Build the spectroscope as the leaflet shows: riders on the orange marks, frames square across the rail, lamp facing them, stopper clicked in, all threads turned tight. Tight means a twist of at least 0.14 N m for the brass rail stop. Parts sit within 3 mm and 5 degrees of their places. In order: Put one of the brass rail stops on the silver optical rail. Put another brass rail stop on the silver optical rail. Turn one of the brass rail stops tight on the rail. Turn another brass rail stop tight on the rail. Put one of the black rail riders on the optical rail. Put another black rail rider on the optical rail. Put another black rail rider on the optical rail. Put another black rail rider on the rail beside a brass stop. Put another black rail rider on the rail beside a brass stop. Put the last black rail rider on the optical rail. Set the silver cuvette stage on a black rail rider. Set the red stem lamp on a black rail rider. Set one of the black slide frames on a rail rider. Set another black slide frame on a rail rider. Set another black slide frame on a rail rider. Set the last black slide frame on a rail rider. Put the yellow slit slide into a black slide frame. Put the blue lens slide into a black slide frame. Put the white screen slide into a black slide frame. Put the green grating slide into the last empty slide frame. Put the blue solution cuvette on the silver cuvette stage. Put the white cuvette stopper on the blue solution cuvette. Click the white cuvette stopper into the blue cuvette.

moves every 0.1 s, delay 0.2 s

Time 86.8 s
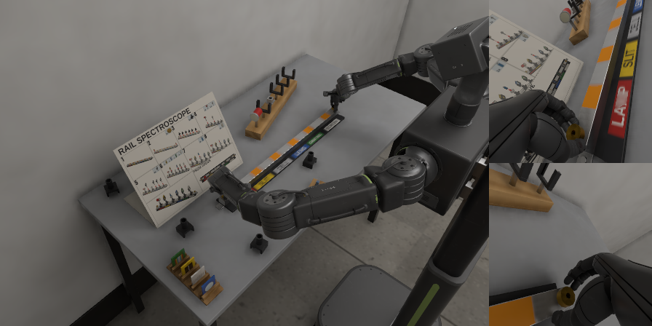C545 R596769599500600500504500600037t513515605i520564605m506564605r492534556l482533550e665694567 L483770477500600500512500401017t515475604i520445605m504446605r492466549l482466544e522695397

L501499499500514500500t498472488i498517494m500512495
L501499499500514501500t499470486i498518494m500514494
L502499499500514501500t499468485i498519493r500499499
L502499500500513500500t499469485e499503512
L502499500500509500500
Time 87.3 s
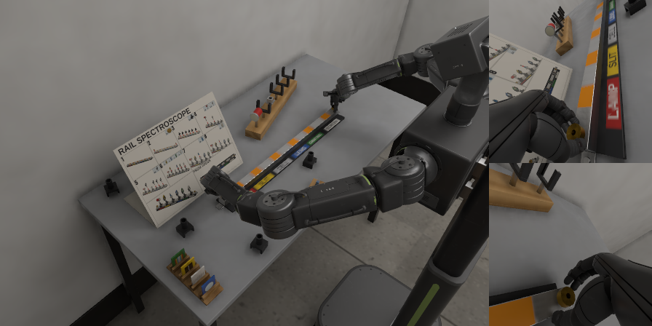C545 R596769599500600500504500600037t513515605i520564605m506564605r492534556l482533550e665694567 L483770477499600500492500400016t515475604i521445606m504447605r492464547l482465543e522698399

L502499500500505500500
hold
hold
Lt498469485
hold
L503499499500505500500
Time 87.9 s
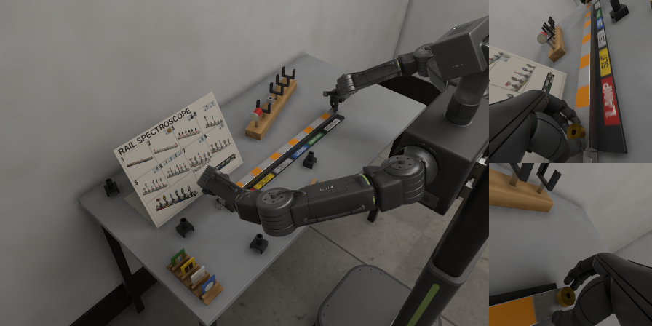C545 R596769599501600500504500600037t513515605i520564605m506564605r492534556l482533550e665694567 L483770477499600500484500401015t515474604i522445606m504447605r492464547l482465543e522698401

L503499500500512500500
L502499500500519500500
L502499500500522500500
L503499500500520500500t499469485i495520492
hold
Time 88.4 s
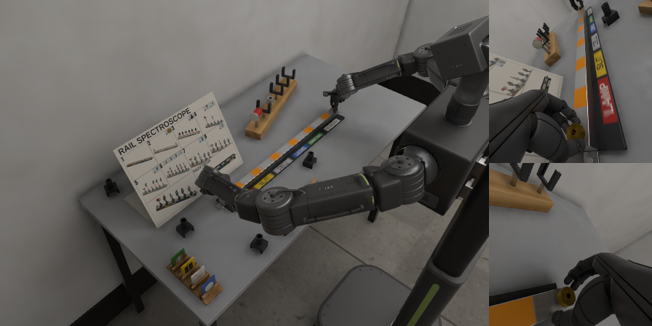C545 R596769599501600500504500600037t513515605i520564605m506564605r492534556l482533550e665694567 L482770477499600500470500404015t514474604i522445606m504447605r492464547l482465543e521700405

hold
hold
L502499499
hold
R501498500 Lt499476490i499516495m501510495
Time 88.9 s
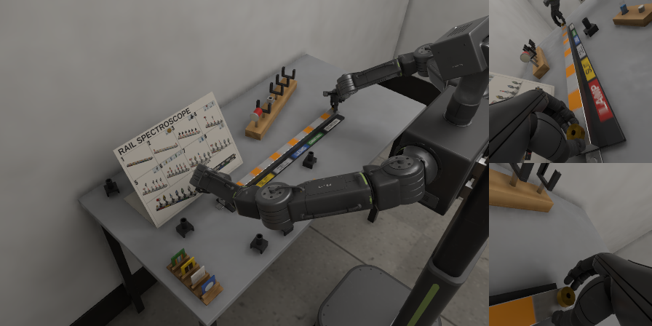C545 R596769599500600500504500600037t513515605i520564605m506564605r492534556l482533550e665694567 L483770477500600501458501409016t514475604i519445606m504447605r492464547l482465543e521701408

R501489500 Lt499491498i500505499m501504499
R502478499500499500500 Lt500501500i500499500m500499500
R508467497500496500500 L502499499i499499500
R515460494500490500500 Lt499501500i499498500m499498500
R528457489500481500500 Lt499501500i499498500m500498500
R539455484500472500500 L501497499t499506500i500494500m500495500r500501501l500500501
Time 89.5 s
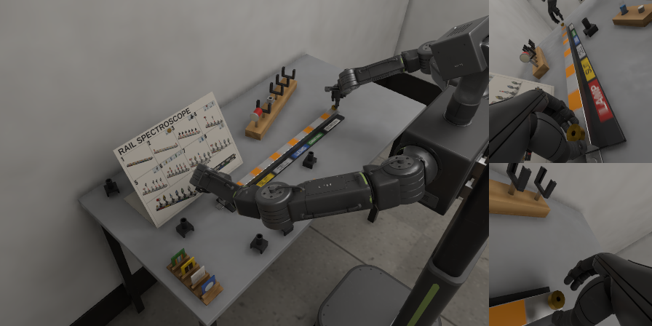C545 R598760599501600500499500600037t513515605i520564605m506564605r492534556l482533550e670690567 L483769477500600501457500410021t514478604i519443606m504445605r492464547l482465543e521701408

R548453481500466500500 L501489499t499509500i500492500m501490500l501502502
R551453479499463500500 L502480498t499507500i501495500m501493500r500502505l500502504
R552453479499463500500 L505474494500497500500i501498499r500501504l500501503
R550454479499464500500 L509474487500494500500l500500502e500482472
R544459482500468500500 L516483474500488500500r500500502l501500501e504482455
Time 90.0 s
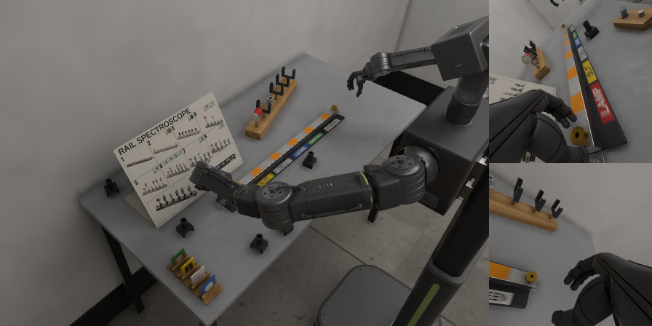C545 R617741591501600500454500589036t513515605i520564605m506564605r492534556l482533550e702684559 L483764476499600500458500409037t513486605i520436606m505436605r492466551l482467546e521699406

R536467484500473500500 L522492464500484500500l500500501e510483444
R523479490500483500500 L523499463500484500500r500500502l500500501
R511489495 L520501470500487499500l500500501
R503496499499497500500 L512501482500492499500r500500502l500500501
Ll500500501
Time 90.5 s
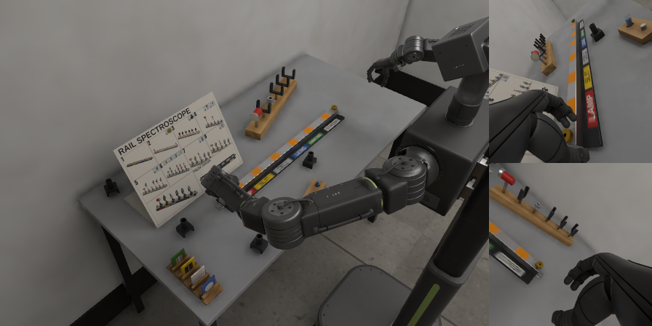C545 R630728586500600501427500568036t513515605i520564605m506564605r492534556l482533550e719684547 L491760464498600500476500403037t513486605i520436605m505436605r492466553l482467548e525692386

R500500500 Ll500500501
Lr500500501l501500501
Ll501500501
hold
L501499499l500500501
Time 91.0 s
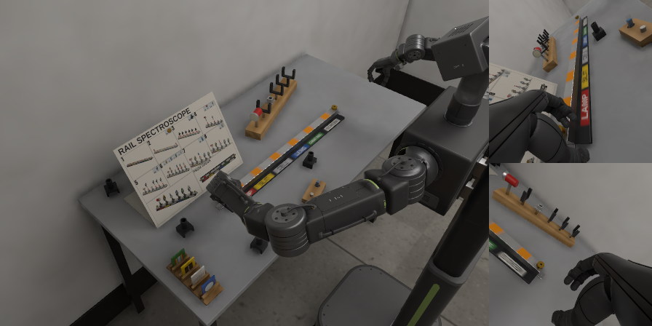C545 R630728586500600500426500568036t513515605i520564605m506564605r492534556l482533550e719684547 L492761462499600500480500402037t513486605i520436605m505436605r492466555l482467549e526692383

hold
L500500499
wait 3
Li500499501
Lt500505501i499493502m500507497
Lt500514501i496484501m499521483
Lt500521499i494481499m500526466
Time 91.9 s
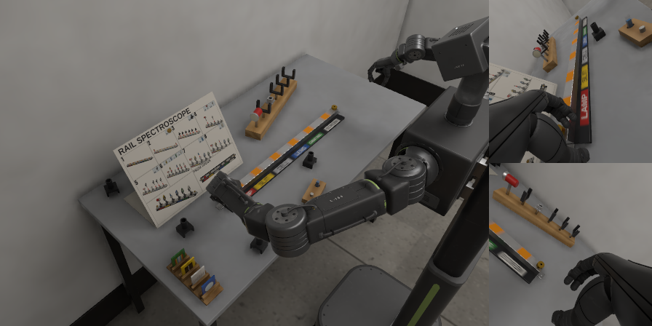C545 R630728586500600500426500568036t513515605i520564605m506564605r492534556l482533550e719684547 L492761462499600500480500402039t513487605i520433606m505438605r492466555l482467550e526692383

Lt500519498i495483497m501517467
Li496491497m501506476
Lm500501490
Lm500501495
Li500499500
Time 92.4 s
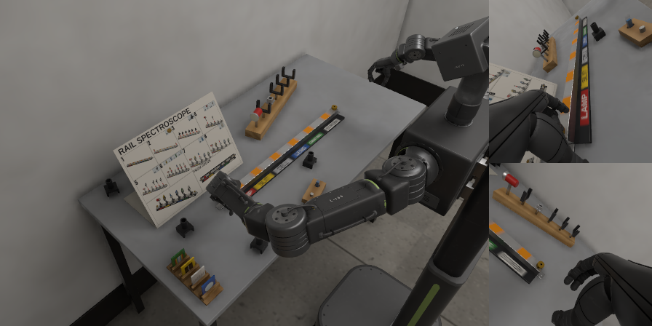C545 R630728586500600500426500568036t513515605i520564605m506564605r492534556l482533550e719684547 L492761462499600500480500402060t513510603i513412604m505463565r492466555l482467550e526692383

L503499495500498500500t500493501i500509502
L510497485501493500500t500487501i500515502
L518495471501487500500t500485501i500515501
L528492455500480500500t500488500i500511500
L534493444500475500500t500488500i500510500
L537497441500473500500t500497500i500501500
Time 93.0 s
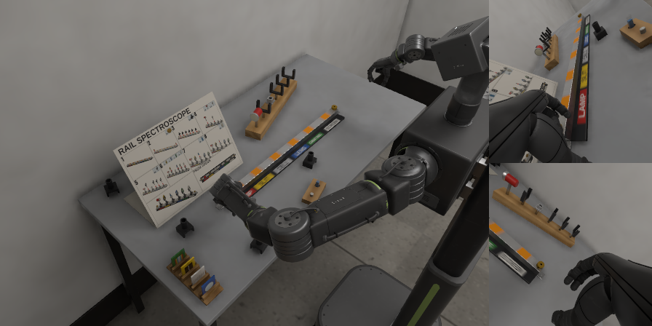C545 R630728586500600500426500568036t513515605i520564605m506564605r492534556l482533550e719684547 L497760454499600500492500400037t513495605i513428606m505463563r492466555l482467550e531689373

L535503445501475499500t501488499i501511499m500500498r500500499l500500499
L529507456501479499500t500499500i500503500m500500499r500501500l501500500
L522508467500484499500t500497500i500504500r500501500l501500500
L513506481500491499500t500494499i500507499r499500500
Lt500501500i500501500m500500501
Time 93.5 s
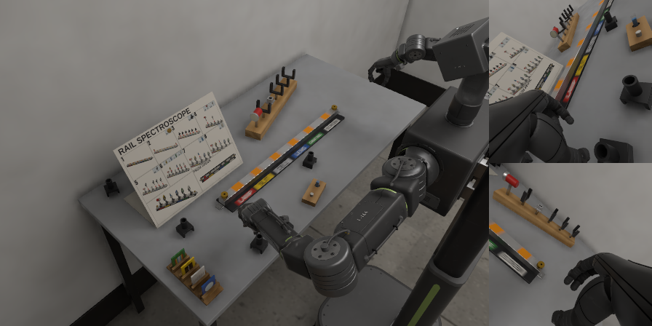C545 R630728586500600500426500568036t513515605i520564605m506564605r492534556l482533550e719684547 L509760434499600500525501403023t513486604i513437605m505463562r492466555l482467550e548683353

Lt500499500
hold
hold
L501507500r501500500
L502515501
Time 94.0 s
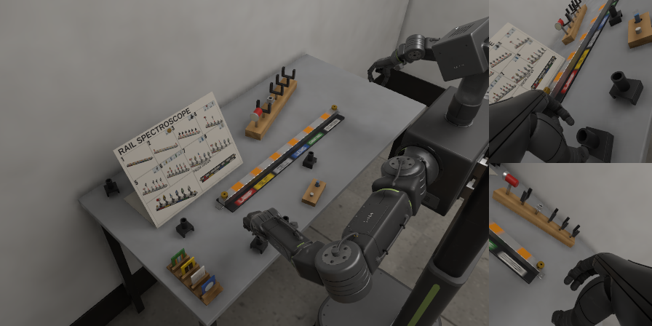C545 R630728586500600500426500568036t513515605i520564605m506564605r492534556l482533550e719684547 L511761431500600500530500405021t513484604i513438605m505464562r491466555l482467550e550682352

L502522501
L502523501
L501517500
hold
hold
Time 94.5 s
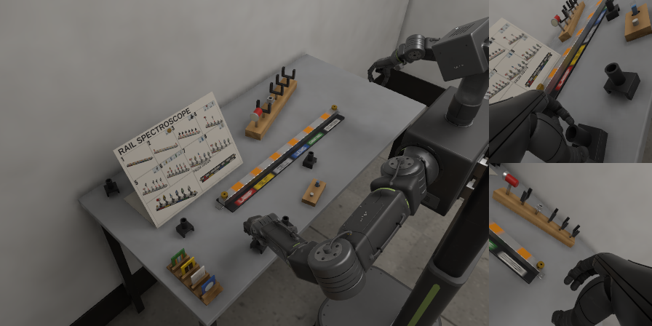C545 R630728586500600500426500568036t513515605i520564605m506564605r492534556l482533550e719684547 L512769431500600500530500405021t513484604i513438606m505464562r492466555l483467550e546684354

hold
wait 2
Lt499495500i499505500
hold
Li500506500
Lt500496500i500506500
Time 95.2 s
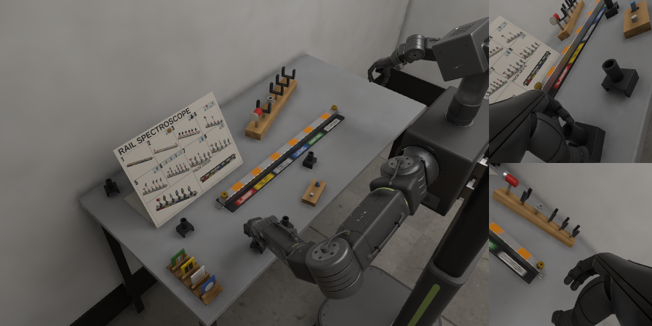C545 R630728586500600500426500568036t513515605i520564605m506564605r492534556l482533550e719684547 L512770431500600500530500405018t513482604i513440606m505464562r492466555l483467550e546684355

Lt500496500i500506500
Lt500496500i500506500
Lt501500500i500503499
Lt500495499i501508498m500500499
Lt501489497i502512496m500500497r500500498l500500498
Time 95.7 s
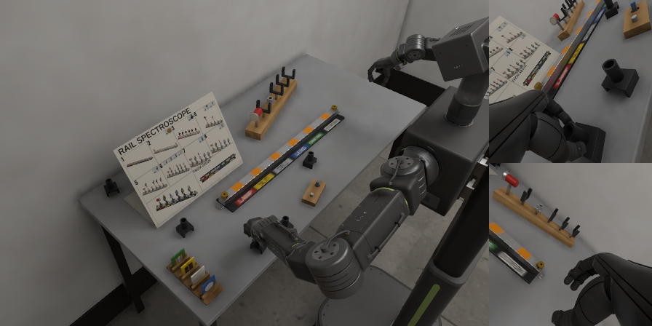C545 R630728586500600500426500568036t513515605i520564605m506564605r492534556l482533550e719684547 L512770431500600500530500405010t512478605i512446606m505464562r492466555l483467550e546684355

Lt501484495i502515495
L501498499m500500497r500500497l500500498
L501496499t501484495i502515495m500500497l500500498
L501490502i503515495r500500498
L503480507m500500497r499500498l500500498
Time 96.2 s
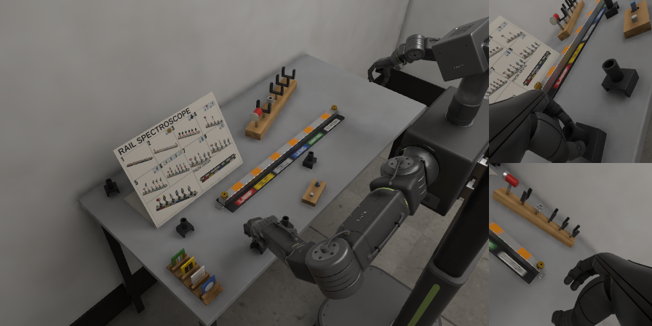C545 R630728586500600500426500568036t513515605i520564605m506564605r492534556l482533550e719684547 L512770431500600500530500405008t512477604i513448605m505463559r492466553l482467548e546684354

L507474519500501500500
L512472536t502485496i502516494m500500497r500500498l500499498
L516476549500502500500
L519481557500503500500t503485496m500500498r500499498l500499498
L520487560500503500500
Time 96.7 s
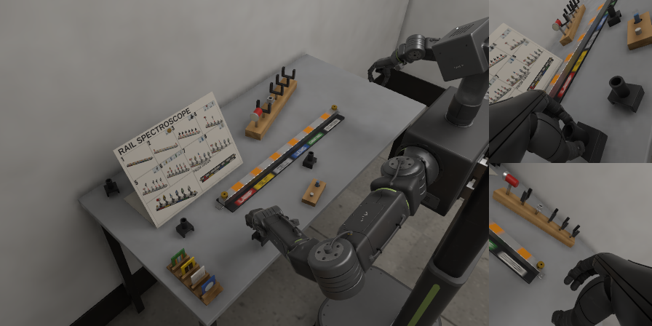C545 R630728586500600500426500568036t513515605i520564605m506564605r492534556l482533550e719684547 L514761439500600500529500404008t512476604i514448606m505463555r492467550l482466545e544684356

L521491563501503500500e465513543
L522494566501503500500i502515495m500499499r500499499l500499499
L522495568501503500500
L523496569500503500500
L524496570500503500500
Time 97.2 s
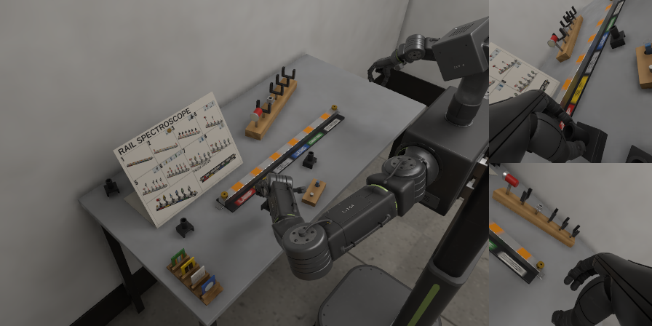C545 R630728586500600500426500568036t513515605i520564605m506564605r492534556l482533550e719684547 L522757466500600500525500403009t512477604i514448606m505463553r492465548l482465543e530690375

L524496571501504500500t503485495r500499499e478512571
L524496571501504500500e484511574
L524496570e490509575
L524495570501503501500e496507574
L523496569501503501500
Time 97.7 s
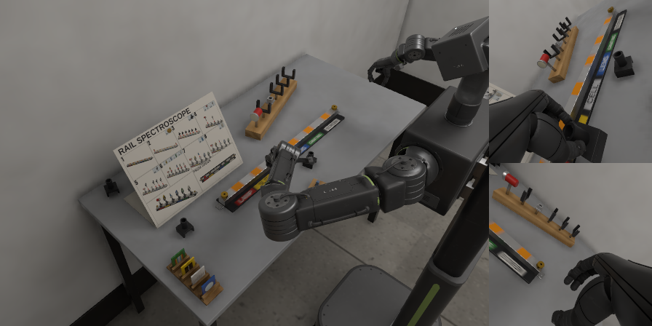C545 R630728586500600500426500568036t513515605i520564605m506564605r492534556l482533550e719684547 L533756499501600499519499402009t513476604i514447606m505462553r492464547l482465543e521695404

L523496569501504500500
L522496566501503500500
L521497563501503500500
L520498559501503500500
L519501557501503500500e524503558
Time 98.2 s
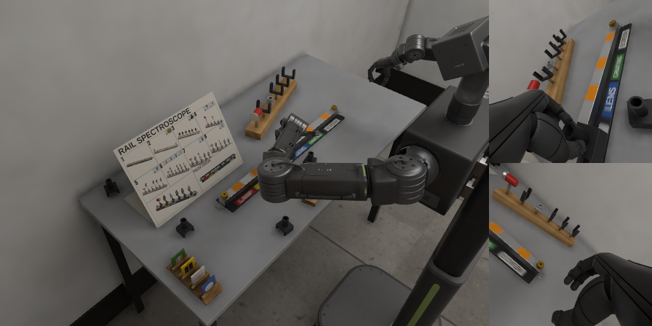C545 R630728586500600500426500568036t513515605i520564605m506564605r492534556l482533550e719684547 L541754526501600499515499401009t513476604i514447606m505462553r492464547l482465543e523697434

L516508548e524504549
L510517533
L505519516
hold
hold
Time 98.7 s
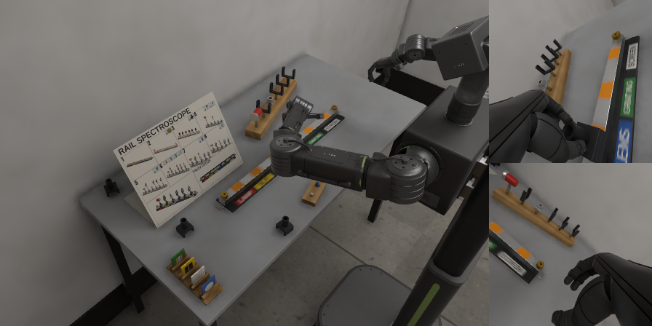C545 R630728586500600500426500568036t513515605i520564605m506564605r492534556l482533550e720684547 L548758547501600499512499401009t514476604i514447606m505462553r492464547l482465543e532700452

L499501498
hold
hold
hold
L500501499503498502500
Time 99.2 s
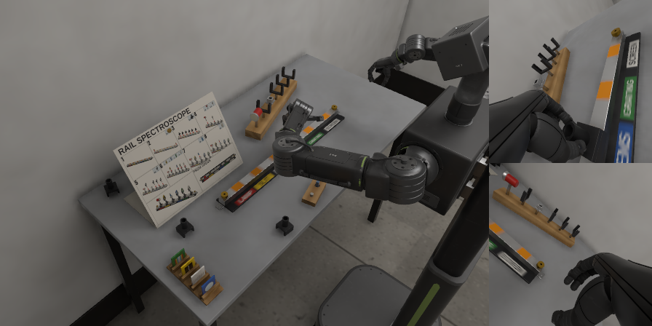C545 R630728586500600500426500568036t513515605i520564605m506564605r492534556l482533550e720684547 L548760548500600500512500401009t513476604i514447606m505462553r492464547l482465543e532701452

L500503499505496503500
L500505499
L500505499503498501500
L501506498
L501506498
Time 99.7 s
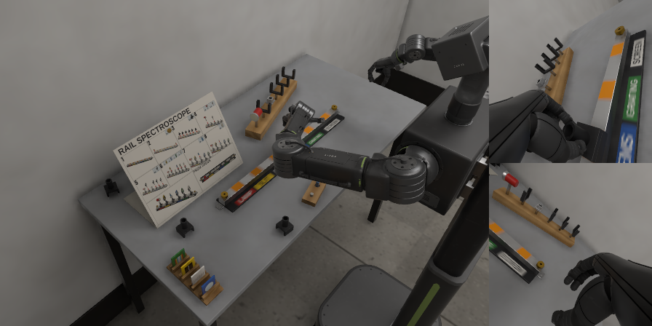C545 R630728586500600500426500568036t513515605i520564605m506564605r492534556l482533550e720684547 L548761548498600504516504401009t514476604i514447606m505462553r492464547l482465543e532703452

L500506498
L500506499
L500506499
L500506499
L500504498
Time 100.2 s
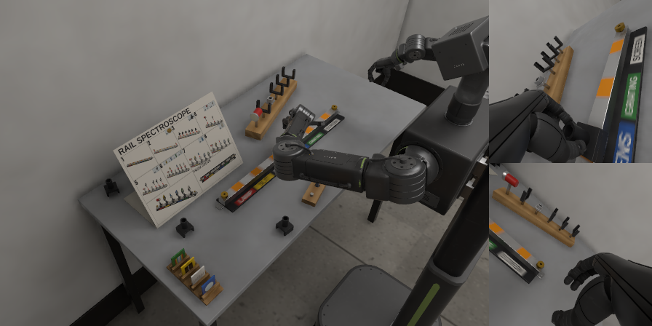C545 R630728586500600500426500568036t513515605i520564605m506564605r492534556l482533550e720684547 L548764548498600505516505401009t514476604i514447606m505462553r492464547l482465543e533705452

hold
hold
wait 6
L499500498t501493498i501508497
L500500498500499500500t499500500i500501500
Lt500501500i500499500
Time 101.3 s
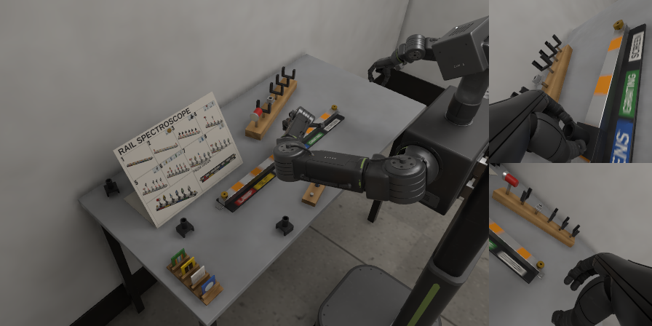C545 R630728586500600500426500568036t513515605i520564605m506564605r492534556l482533550e719684547 L548766548498600505516505401009t514476604i514447606m505462553r492464547l482465543e533705452

L500498498500500500500t500501500i500498500
L500488499t500502500i500498500
L500477498t500503500i500498500
L500466496500501500500t500507500i500492499m500501503r500500502l500501502e492479497
L499464490500502500500m500500505r500501503
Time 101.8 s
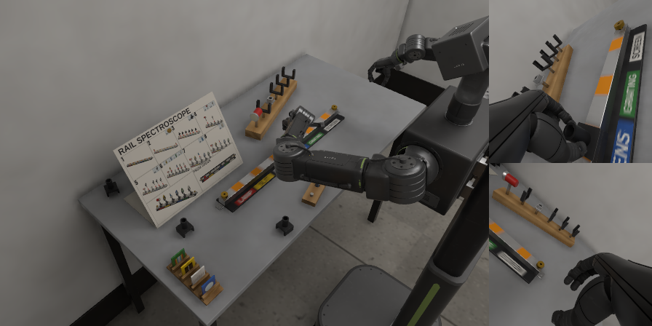C545 R630728586500600500426500568036t513515605i520564605m506564605r492534556l482533550e719684547 L548763548498600505516505401013t513479604i514444606m505462553r492464547l482465543e533704451

L496473474500505500500t499503500i499495499m500500505r500502506l501502505
L493486456499508500500i499499500m500500505l500501502
L491497440499511500500m500500504r500500503
L489501432498512500500m500501504r500500502l500500501
L489503427498513500500e482492436
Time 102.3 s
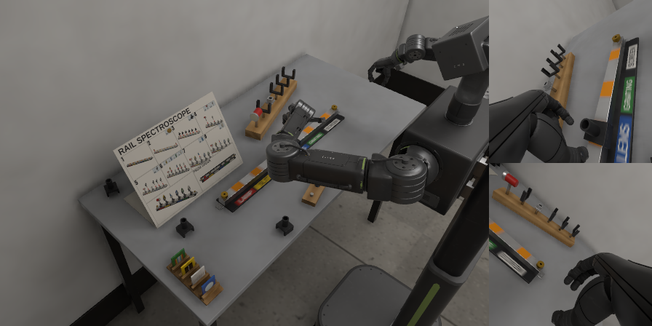C545 R630728586500600500426500568036t513515605i520564605m506564605r492534556l482533550e719684547 L546753536497600505508505400021t513484604i513437605m505463560r492466553l482467547e525698440

L489504426498514500500r500500502e486488432
L490504425498514499500l500500501
L490504425498514499500l500500501
L489504425498514499500l500500501
L489504425498514499500l501500502
